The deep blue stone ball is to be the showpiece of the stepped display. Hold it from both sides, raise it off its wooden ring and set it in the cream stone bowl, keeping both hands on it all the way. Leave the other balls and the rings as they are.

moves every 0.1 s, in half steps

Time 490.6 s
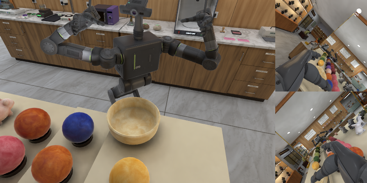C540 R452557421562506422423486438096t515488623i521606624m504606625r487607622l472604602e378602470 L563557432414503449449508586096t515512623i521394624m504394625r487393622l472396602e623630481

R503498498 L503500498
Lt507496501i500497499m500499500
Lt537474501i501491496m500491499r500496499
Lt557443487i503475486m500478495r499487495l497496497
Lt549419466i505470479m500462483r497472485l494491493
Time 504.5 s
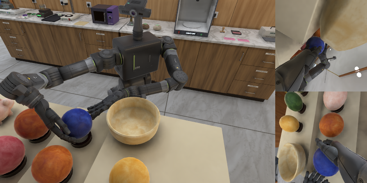C540 R447617345587537533497571429023t568588587i530619616m506632620r479632609l453613593e394620416 L463611376447418479543452577039t553399581i527358599m500332578r482355597l460378585e565644446

Lt502499497
R519484517 L502482495493496516500
R519480517 L504478491495496519500t501499499
R519474517502500496500 L506472490496498521500
R516466516 L506464487499500523500
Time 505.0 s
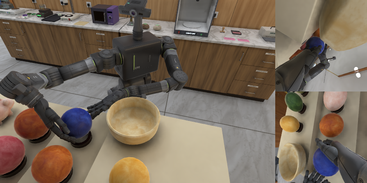C540 R447616345587537533497570429023t568588587i530619616m506632620r479631609l453613593e395620415 L463610376448417478544452576038t555398578i527358599m500332578r482355597l460378585e565644446

R514456517502500495500 L507454484500502525500t499500501e467480491
R514444517500500496500 L512442481504506528500e472462486
R517434518 L516432479506508531500e477452488
R526424517 L524424482506508531500t499501502e481456490
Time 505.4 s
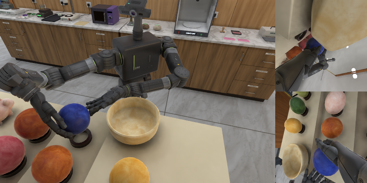C540 R446609345586539532496569428023t568588587i530619616m506633620r479632609l452612594e398619412 L465602373452416475550451571038t554398579i526359600m501332578r482355597l460378585e566635444

R533422518502500495500 L531422485503508530500t499501501e484468493
R545424518502502495500e529476474 L539424487502508529500e493466495
R555430519 L546428488502510529500t500500499e502470499
R562434520503502494500 L553432488505510529500t501499498
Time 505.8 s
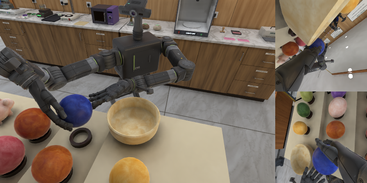C540 R450597345587539530494569428024t568588587i530619616m506634619r478632609l452612594e404614406 L472591371455415473556450566038t553399580i526359601m502332578r482355597l460378585e572623444

R568440519502502492500 L556436489504510528500
R574444520502502492500 L557442491503508526500t501499498e512502505
R576448521501502493500 L556446493502508524500e511490503
R579454522501502493500 L554450497501508522500e512496505
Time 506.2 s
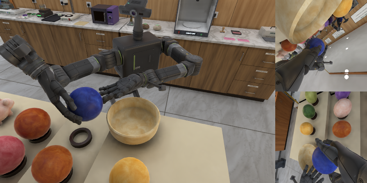C540 R461589345588539527491570429025t568588587i530621615m505635618r478633608l452611595e409611403 L485583368457415469561447559037t554398578i527360601m504332578r482355597l460378585e582616448

R584458522 L551452501499506519500
R585460521501500490500 L549454505495504515500
R584466522 L543458508491504512500e507520501
R576472521 L531464510488504511500e497554495
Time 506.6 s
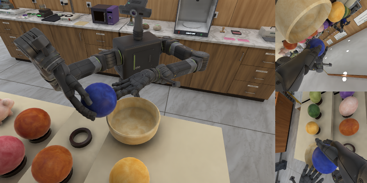C540 R473584346589539525490570429026t568588587i531621615m505636617r477633608l452611595e415609399 L498578366455418464561443554036t554398577i527361602m506333579r482355597l460378585e591613452

R569474521502498492500 L522470506490500510500e474598483
R565476521i500498501 L521476504490498510500e457626481
R573480523500498491500 L524476509489500509500e468588488
R586484525 L526470522486500503500e487554498
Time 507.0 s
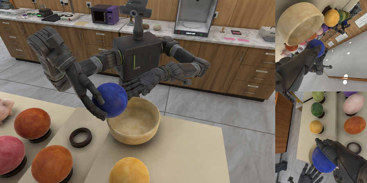C540 R482583345589539523489569429027t568588587i531622614m506638616r478634607l452611595e419608397 L507577364452421462558438553037t554398577i527359601m504333580r481354596l460378585e594623453

R590490525502498492500 L526472522485500502500e489548497
R589494523502498492500 L522480515488500502500
R579502522502498492500 L514490508492502502500
R567506522501498490500 L505492504492502502500
